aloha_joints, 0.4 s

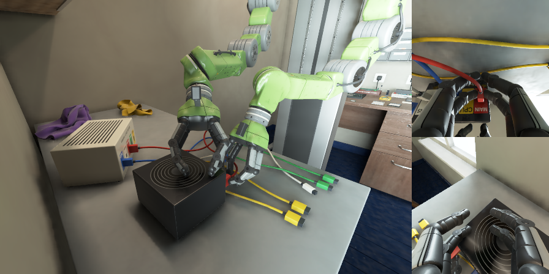R joints -16 21 38 33 44 -62 67, 710 80 117, 50 52 -69, 73 -69 1, 36, tips 18 -26 146, 18 26 147, -18 27 147, -18 -25 147. L joints -16 -9 45 61 11 -76 -54, 608 86 39, 55 0 -83, 4 100 3, 0, tips 18 8 147, 18 -8 147, -18 -10 143, -18 12 144. Torso joints 745. Base. Camera 913 319 325, -62 -66 -41, -72 69 -2
[-0.279, -0.160, 0.781, 1.060, 0.200, -1.326, -0.935, 0.00, 0.018, 0.008, 0.147, 0.018, -0.008, 0.147, -0.018, -0.010, 0.143, -0.018, 0.012, 0.144, -0.284, 0.363, 0.665, 0.569, 0.759, -1.081, 1.178, 0.28, 0.018, -0.026, 0.146, 0.018, 0.026, 0.147, -0.018, 0.027, 0.147, -0.018, -0.025, 0.147, 0.745, 0.000, 0.000, 0.000]

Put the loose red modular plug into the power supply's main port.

[-0.271, -0.114, 0.768, 1.024, 0.203, -1.320, -0.945, 0.00, 0.018, 0.008, 0.147, 0.018, -0.008, 0.147, -0.018, 0.006, 0.136, -0.018, -0.004, 0.136, -0.288, 0.356, 0.649, 0.566, 0.748, -1.063, 1.166, 0.29, 0.018, -0.026, 0.146, 0.018, 0.026, 0.147, -0.018, 0.029, 0.147, -0.018, -0.026, 0.148, 0.744, 0.000, 0.000, 0.000]
